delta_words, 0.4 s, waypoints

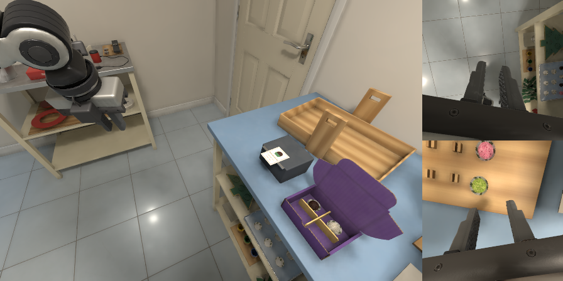R 590 413 157, 22 95 -22, -69 -1 -72, 38. L -219 269 317, -3 95 31, 100 0 8, 20. Base. Camera 515, 0 71 70, 100 0 0

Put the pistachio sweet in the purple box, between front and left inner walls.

R right 38 down 31 cw 6 tipright 1 L down 1 B500500500
